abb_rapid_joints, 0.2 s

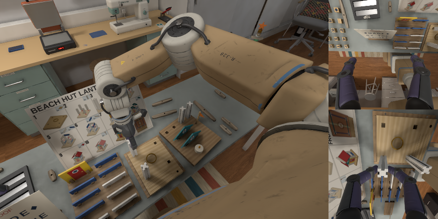R joints 91 8 -115 79 -66 7 -15, 407 -140 128, -3 0 -100, -100 6 3, 15, tips 0 -17 146, 0 15 146. L joints 121 31 -101 116 -83 25 -97, 345 223 344, 0 0 -100, 0 -100 0, 126, tips 0 75 146, 0 -74 147. Torso joints 606. Base. Head -38 48. Camera 79 -48 677, 52 -41 -75, -62 -79 0
T_ROB_R: MoveAbsJ [91.1,8.3,-115.3,78.8,-65.9,7.2,-14.9], vmax, fine, tool0;
T_ROB_R: g_MoveTo 15.1;
T_ROB_R: Set_thumb [0.0,-17.2,145.6];
T_ROB_R: Set_index [0.0,14.5,146.0];
T_ROB_L: MoveAbsJ [121.2,31.5,-101.4,115.5,-83.4,25.4,-97.1], vmax, fine, tool0;
T_ROB_L: g_MoveTo 126.1;
T_ROB_L: Set_thumb [0.0,74.5,146.0];
T_ROB_L: Set_index [0.0,-74.0,146.6];
Set_torso [605.7];
Set_base [0.0,0.0,0.0];
Set_head [-38.1,48.1];

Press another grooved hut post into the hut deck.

T_ROB_R: MoveAbsJ [91.1,8.5,-115.3,79.1,-65.9,7.0,-14.9], vmax, fine, tool0;
T_ROB_R: g_MoveTo 0.2;
T_ROB_R: Set_thumb [0.0,-5.9,141.4];
T_ROB_R: Set_index [0.0,-2.4,139.0];
